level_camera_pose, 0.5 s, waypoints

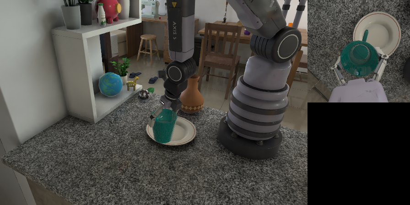R 33 390 580, -20 94 26, 79 0 61, 79. Camera 493, 1 49 87, 100 -2 0
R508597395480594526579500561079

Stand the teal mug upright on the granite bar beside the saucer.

R502597381469594510532500595076
